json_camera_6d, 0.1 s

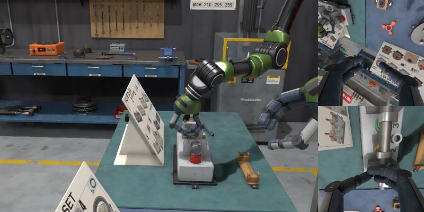R 96 106 1069, -1 95 32, 100 0 3, 0, tips 0 -6 128, 12 1 127, -12 12 132. L 216 50 578, -61 56 56, -4 69 -73, 36, tips 0 27 145, 12 -26 146, -12 -26 146. Base. Camera 585, 1 -95 -32
{"right": {"position": [0.096, 0.106, 1.069], "rotation": [-0.031, -0.315, 0.948, 0.999, -0.001, 0.032], "gripper": 0.000, "thumb": [0.000, -0.006, 0.128], "index": [0.012, 0.001, 0.127], "middle": [-0.012, 0.012, 0.132]}, "left": {"position": [0.216, 0.050, 0.578], "rotation": [0.795, 0.463, 0.393, -0.039, 0.685, -0.727], "gripper": 0.036, "thumb": [0.000, 0.027, 0.145], "index": [0.012, -0.026, 0.146], "middle": [-0.012, -0.026, 0.146]}, "base": [0.000, 0.000, 0.000]}

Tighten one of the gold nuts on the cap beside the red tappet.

{"right": {"position": [0.097, 0.107, 1.069], "rotation": [0.039, -0.316, 0.948, 0.999, 0.020, -0.035], "gripper": 0.000, "thumb": [0.000, 0.005, 0.121], "index": [0.012, -0.004, 0.124], "middle": [-0.012, -0.006, 0.121]}, "left": {"position": [0.216, 0.050, 0.578], "rotation": [0.795, 0.463, 0.393, -0.039, 0.684, -0.728], "gripper": 0.036, "thumb": [0.000, 0.026, 0.145], "index": [0.012, -0.026, 0.147], "middle": [-0.012, -0.026, 0.146]}, "base": [0.000, 0.000, 0.000]}
